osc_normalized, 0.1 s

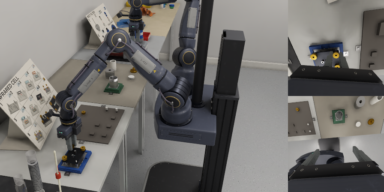R 329 -174 314, 0 0 -100, 0 -100 0, 110. L 476 414 48, 0 0 -100, -20 -98 0, 20. Base. Camera -25 1389 900, 17 -85 -50, -98 -20 1

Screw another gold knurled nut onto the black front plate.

[0.000, 0.000, 0.000, 0.000, 0.000, 0.000, -1.00, 0.000, 0.003, 0.000, 0.001, 0.000, -0.331, 0.82, 0.000, 0.000, 0.000]
